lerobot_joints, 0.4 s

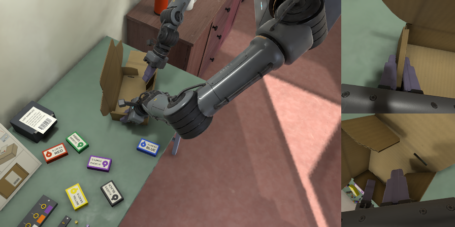R joints 47 31 -96 92 -19 -31 -15, 428 -2 860, 34 45 -83, -60 -58 -55, 0. L joints 56 39 -116 88 -3 -38 -63, 483 192 818, 55 -12 -83, 1 -99 15, 12. Torso joints 583. Base. Camera 320 847 1830, -2 -58 -82, -99 -12 11
{"right_j1.pos": 46.6, "right_j2.pos": 30.5, "right_j3.pos": -96.0, "right_j4.pos": 92.5, "right_j5.pos": -19.4, "right_j6.pos": -30.7, "right_j7.pos": -15.4, "right_grip.pos": 0, "left_j1.pos": 56.1, "left_j2.pos": 39.3, "left_j3.pos": -116.4, "left_j4.pos": 88.4, "left_j5.pos": -3.0, "left_j6.pos": -37.7, "left_j7.pos": -62.5, "left_grip.pos": 13, "t1.pos": 582.6, "forward.pos": 0.0, "left.pos": 0.0, "turn_left.pos": 0.0}

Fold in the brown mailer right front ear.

{"right_j1.pos": 46.1, "right_j2.pos": 29.2, "right_j3.pos": -96.8, "right_j4.pos": 92.7, "right_j5.pos": -18.5, "right_j6.pos": -32.3, "right_j7.pos": -15.2, "right_grip.pos": 0, "left_j1.pos": 56.1, "left_j2.pos": 39.3, "left_j3.pos": -116.1, "left_j4.pos": 88.4, "left_j5.pos": -3.4, "left_j6.pos": -37.7, "left_j7.pos": -62.0, "left_grip.pos": 0, "t1.pos": 582.2, "forward.pos": 0.1, "left.pos": 0.0, "turn_left.pos": 0.0}
